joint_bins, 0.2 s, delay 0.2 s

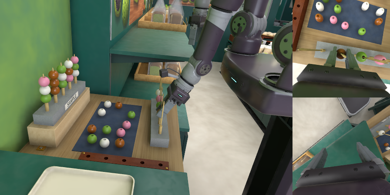R joints 54 -2 20 125 0 37 -28, 219 -405 259, 0 0 -100, 43 90 0, 94. L joints -45 6 80 82 -113 24 -22, 362 8 59, 50 3 -87, 5 -100 -1, 30. Torso joints 783. Base. Camera 393 740 450, 3 -91 -42, -99 -8 9

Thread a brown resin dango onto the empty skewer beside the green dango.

128 128 128 128 128 128 128 255 128 128 128 128 128 128 128 113 128 128 128 128
